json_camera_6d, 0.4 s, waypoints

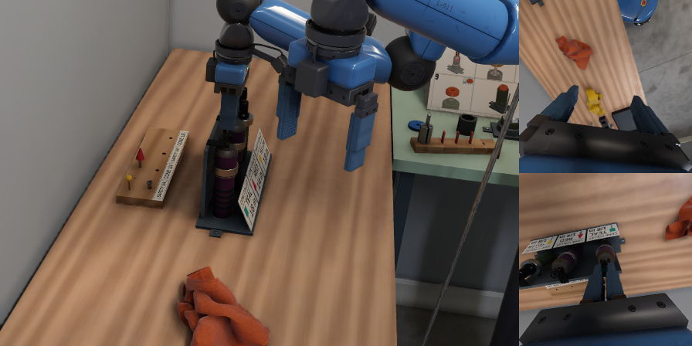R -56 -96 1511, -9 86 50, -13 48 -87, 10. L 74 -37 1009, -8 86 50, 75 38 -54, 94. Base. Camera 881, 8 -86 -50
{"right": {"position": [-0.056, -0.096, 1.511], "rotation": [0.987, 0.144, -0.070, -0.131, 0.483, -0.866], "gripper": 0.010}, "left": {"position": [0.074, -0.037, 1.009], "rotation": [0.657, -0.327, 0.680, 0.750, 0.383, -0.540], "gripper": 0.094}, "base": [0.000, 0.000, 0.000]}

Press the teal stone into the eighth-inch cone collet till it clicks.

{"right": {"position": [-0.057, -0.091, 1.514], "rotation": [0.988, 0.136, -0.073, -0.131, 0.483, -0.866], "gripper": 0.000}, "left": {"position": [0.072, -0.037, 1.010], "rotation": [0.657, -0.328, 0.679, 0.750, 0.382, -0.541], "gripper": 0.094}, "base": [0.000, 0.000, 0.000]}
